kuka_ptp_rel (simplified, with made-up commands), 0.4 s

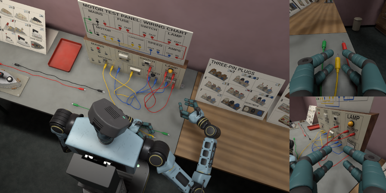R joints -39 48 44 126 121 -60 30, 400 -287 211, 55 78 -29, 82 -57 0, 22, tips 19 -19 131, 19 19 131, -19 20 131, -19 -19 131. L joints -12 7 -43 117 49 -64 30, 234 -159 27, -8 -90 -42, -100 9 0, 17, tips 19 17 131, 19 -16 131, -19 -17 131, -19 17 131. Torso joints 663. Base. Camera -224 -241 1682, 37 10 -92, 32 -95 2

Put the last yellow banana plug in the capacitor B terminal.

R: GRIP(22.0)
L: GRIP(2.9)
L: SET_thumb({thumb_x 0.0, thumb_y -10.2, thumb_z -0.2})
L: SET_index({index_x 0.0, index_y 7.7, index_z 0.5})
L: SET_middle({middle_x 0.0, middle_y 7.0, middle_z 0.6})
L: SET_ring({ring_x 0.0, ring_y -7.9, ring_z 1.0})
